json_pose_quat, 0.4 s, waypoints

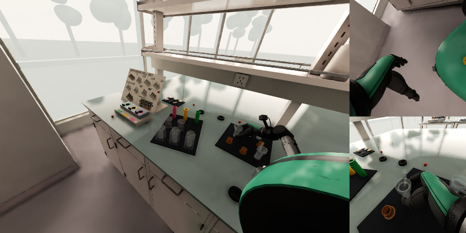R 369 -680 888, 53 40 -75, 60 -80 0, 24, tips 15 26 124, 24 65 125, 6 65 125, -10 43 56, -22 42 51. L 131 312 419, -13 16 -98, -99 7 14, 96, tips 15 12 123, 21 -106 124, 4 -106 125, -13 -107 122, -28 -104 102. Base. Head -32 28. Camera 122 -48 1343, 70 -47 -54, -53 -85 5
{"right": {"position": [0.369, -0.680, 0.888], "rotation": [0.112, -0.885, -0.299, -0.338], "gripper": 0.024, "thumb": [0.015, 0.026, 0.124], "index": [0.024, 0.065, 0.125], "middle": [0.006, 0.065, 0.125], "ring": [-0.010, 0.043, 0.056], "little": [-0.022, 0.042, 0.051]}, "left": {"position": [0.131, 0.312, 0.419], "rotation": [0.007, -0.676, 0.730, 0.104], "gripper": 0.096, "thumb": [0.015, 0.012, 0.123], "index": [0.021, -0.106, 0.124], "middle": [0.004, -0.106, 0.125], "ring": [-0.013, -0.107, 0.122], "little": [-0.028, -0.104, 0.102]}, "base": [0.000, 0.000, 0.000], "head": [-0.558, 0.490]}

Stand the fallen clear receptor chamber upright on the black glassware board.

{"right": {"position": [0.369, -0.680, 0.884], "rotation": [0.119, -0.887, -0.291, -0.337], "gripper": 0.009, "thumb": [0.015, 0.039, 0.121], "index": [0.023, 0.060, 0.124], "middle": [0.006, 0.057, 0.122], "ring": [-0.011, 0.043, 0.055], "little": [-0.021, 0.042, 0.051]}}
